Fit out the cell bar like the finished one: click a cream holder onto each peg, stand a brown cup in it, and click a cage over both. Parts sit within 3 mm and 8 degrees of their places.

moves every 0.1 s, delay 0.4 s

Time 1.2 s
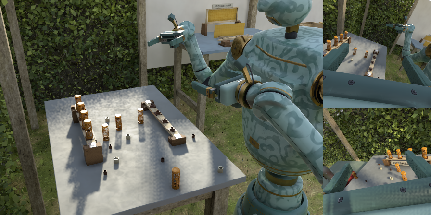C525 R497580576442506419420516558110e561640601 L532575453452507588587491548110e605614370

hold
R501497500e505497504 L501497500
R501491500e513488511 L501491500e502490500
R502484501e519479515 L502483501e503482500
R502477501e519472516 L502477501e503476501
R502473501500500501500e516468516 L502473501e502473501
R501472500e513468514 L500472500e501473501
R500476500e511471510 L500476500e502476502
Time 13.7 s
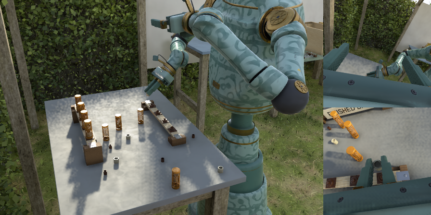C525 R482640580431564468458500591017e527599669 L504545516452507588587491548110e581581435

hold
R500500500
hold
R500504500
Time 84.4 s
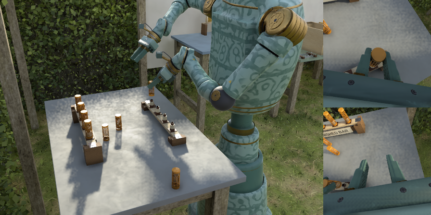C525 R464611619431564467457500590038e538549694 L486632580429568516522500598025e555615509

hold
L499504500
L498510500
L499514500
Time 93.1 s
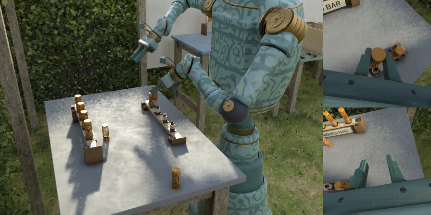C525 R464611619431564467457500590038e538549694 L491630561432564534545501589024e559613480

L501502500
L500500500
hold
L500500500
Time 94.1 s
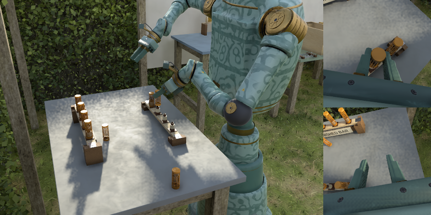C525 R464611619431564467457500590038e538549694 L493636563432565535547500589024e562615480

L501513500
L500513500
L500511499
L500513499
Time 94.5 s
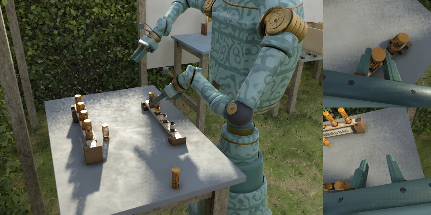C525 R464611619431564467457500590038e538549694 L493642563432564535547500589024e563615479

L499514499
L499514499
hold
hold
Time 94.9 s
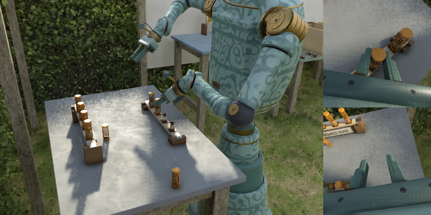C525 R465610619431564467457500590038e538549694 L493646563431563536547500588024e564616479

L499511499
L499507500
L499503500
L500499499500500499500
L500498499
hold
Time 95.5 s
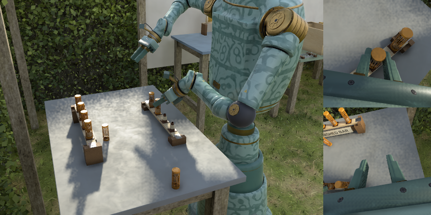C525 R465611619431564467457500590038e538549694 L493646563431563536547501588024e564616479

hold
L501500500500500500500
hold
hold
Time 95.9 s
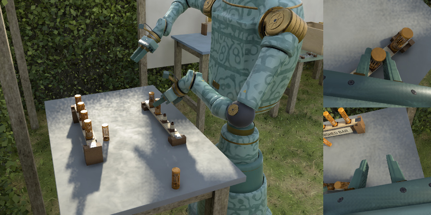C525 R464611619431564467457500590038e538549694 L493646563432564536547500588024e564616479

hold
L500500500500500500522
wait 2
L501499500
hold
L500489499500500499500
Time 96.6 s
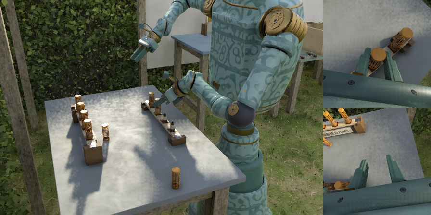C525 R464611619431564467457500590038e538549694 L493646563432563536547500588042e564616479

L499476499
L495470496500499499500
L491471492500498500500
L482474485500497501500
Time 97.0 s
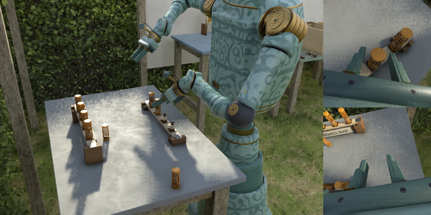C525 R464611619431564467457500590038e538549694 L493646563432563536547500588046e564616479

L473477478500496501500
L465482471500495501500e488486489
L462488468500495501500e489487489
L461493467500494501500e490487489
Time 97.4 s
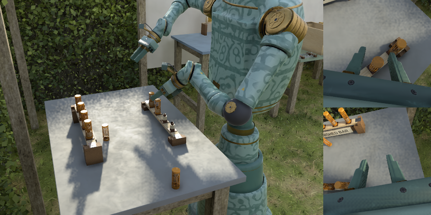C525 R464611619431564467457500590038e538549694 L491635561432564535545500589046e560613478

L460496467501494501500e491486491
L460499466501494501500e492487492
L460503466500494502500
L461507466500494502500
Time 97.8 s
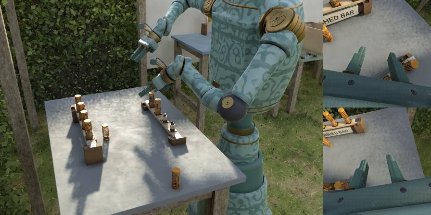C525 R464611619431564467457500590038e538549694 L477627550429563530540500592046e555607474

L462511467500494501500
L465516470500495501500
L469520474500495501500
L477523480500496501500
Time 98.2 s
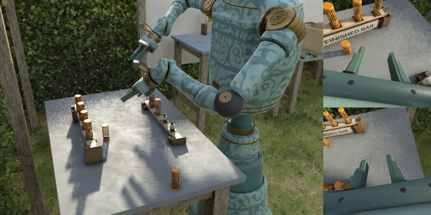C525 R464611619431564467457500590038e538549694 L460627536425562525531500595046e551602471

L486523488500498501500
L494520494500499501500
L499517499
L501510500
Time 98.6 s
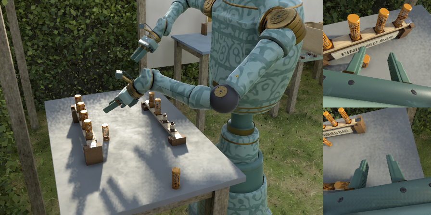C525 R464611619431564467457500590038e538549694 L445633523423561519524500597046e547598472

L501504501
hold
hold
L500509500
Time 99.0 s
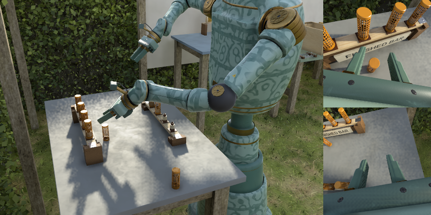C525 R464611619431564467457500590038e538549694 L441642520422560517522500598046e546599475

L499517500
L500522500
L500521500
L501518500
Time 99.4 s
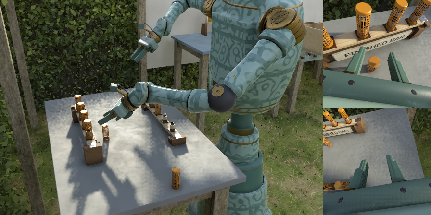C525 R464611619431564467457500590038e538549694 L441643520422560517522500598046e546600475

L501512500
L501506500
L500502500
hold
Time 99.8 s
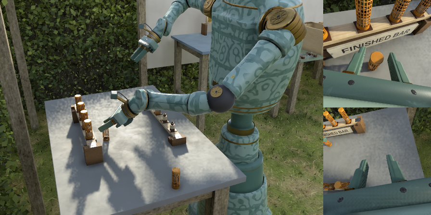C525 R464611619431564467457500590038e538549694 L440652520422560517522500598046e546601479

hold
L500499499500500500460
L501499499500500500460
L501500500500500500460
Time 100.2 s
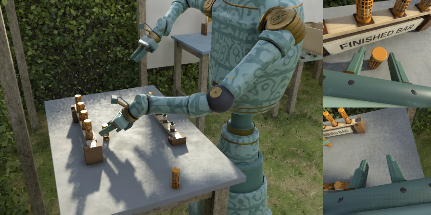C525 R464611619431564467457500590038e538549694 L440655520422560517522500598046e546602480

hold
L500498501
L501488501e502501496
L504476501e504499490
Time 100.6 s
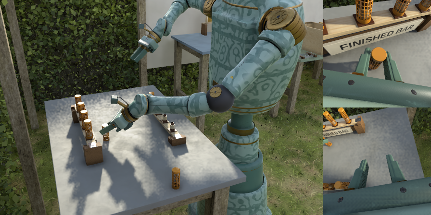C525 R464611619431564467457500590038e538549694 L440655520422560517522500598025e546602480

L513469505500502500500e508499483
L523466509500503500500
L534469514500504500500
L541473517500505500500
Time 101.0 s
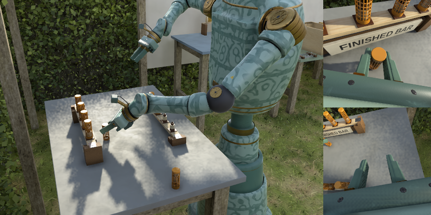C525 R464611619431564467457500590038e538549694 L441653520422560517522500598025e546602479

L547478519500506500500
L549480520500507500500
L550484521501507499500e521507488
L551488522501507499500
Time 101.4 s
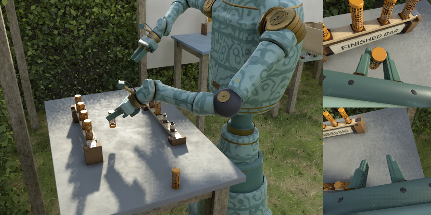C525 R464611619431564467457500590038e538549694 L449640523423560520525501597025e551603471

L552491522500507500500
L551494522500506500500
L549500521500506499500
L544505518500506499500
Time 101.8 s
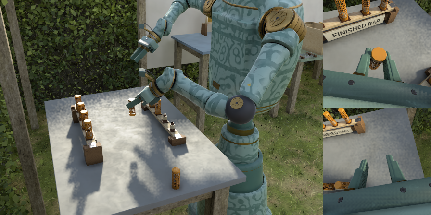C525 R464611619431564467457500590038e538549694 L470631531425560527534500594025e560605464

L532510514500505500500
L519513509
L509514504e511507503
L504513501e509505502
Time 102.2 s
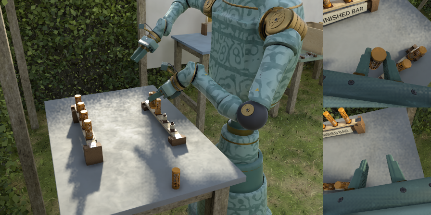C525 R464611619431564467457500590038e538549694 L491628540427560534542500591025e569609461

L501508500e504502501
Le501500500
hold
hold
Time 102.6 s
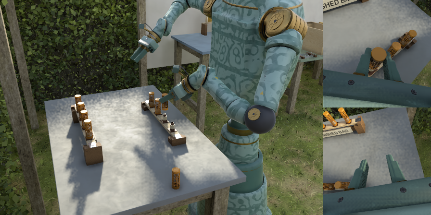C525 R464611619431564467457500590038e538549694 L500633544429560537546500589025e575612462

L499500500
L497501500
L498505500
L499510500
L500515500
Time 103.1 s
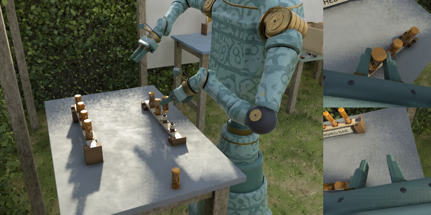C525 R464611619431564467457500590038e538549694 L501635544429560537546500589025e576612462

L500516500
L501516500
L501515500
L501514500
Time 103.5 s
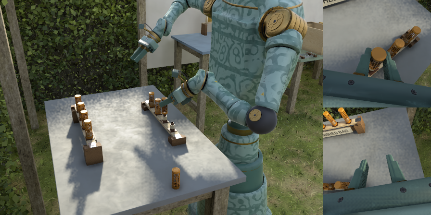C525 R464611619431564467457500590038e538549694 L500638544429560537546500589025e576612462

L500513500
L500511500
L500512499500500499500
L500514499
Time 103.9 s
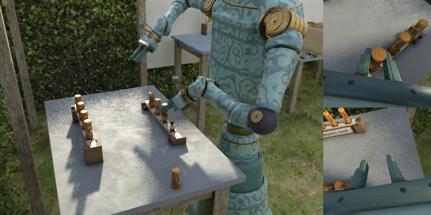C525 R464611619431564467457500590038e538549694 L500644544429560537546500589025e578614463

L499515499
hold
hold
hold
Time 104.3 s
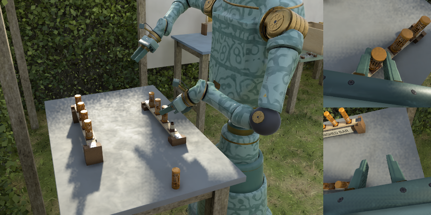C525 R465610619431564467457500590038e538549694 L500646544428558537547501589025e579614463

L499510499
L499507499
L500502499
L500499499
L500498499
